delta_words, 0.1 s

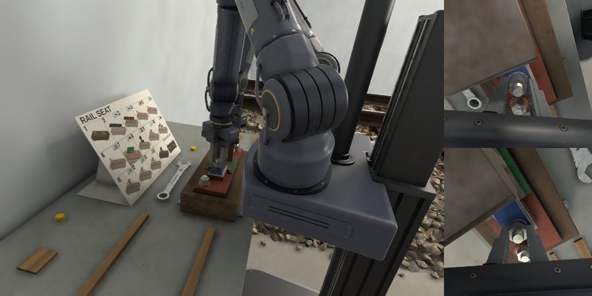R 53 375 877, 0 100 0, -75 -1 66, 23. L 16 375 717, 0 100 0, 75 0 -67, 27. Base. Camera 514, 3 42 91, 100 -8 0

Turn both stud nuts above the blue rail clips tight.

R left 1 ccw 6 open 15 L down 1 ccw 6 open 11 B500500500
